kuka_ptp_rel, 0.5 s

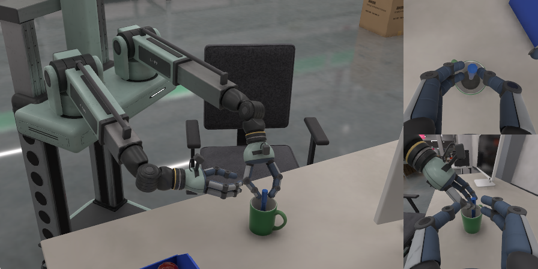R joints 25 74 78 87 -64 -14, 668 -217 183, 75 64 -16, 65 -76 3, 36, tips 0 -27 145, 12 26 146, -12 26 146. L joints -20 86 199 22 -51 52, 739 -159 133, 45 -48 -76, -75 -66 -3, 22, tips 0 20 145, 12 -19 147, -12 -19 146. Torso joints 608. Camera 1134 -1211 975, -43 75 -50, 86 51 1

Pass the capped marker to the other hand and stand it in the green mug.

R: GRIP(36.5)
L: PTP_REL {A1 2.82, A2 4.65, A3 -37.2, A4 5.59, A5 -3.16, A6 -4.26}
L: GRIP(21.9)
